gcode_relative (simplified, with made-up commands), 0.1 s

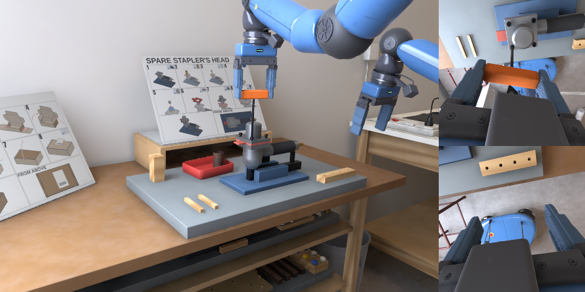R 489 -165 203, 20 -1 -98, -3 -100 0, 94. L 649 107 291, 1 0 -100, -34 -94 0, 75. Base. Camera -100 740 419, 79 -56 -27, -57 -82 2

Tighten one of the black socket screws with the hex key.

T2 G91 G1 X0.0 Y-0.3 Z0.0 A-0.1 B-0.1 C-11.2 S65.0
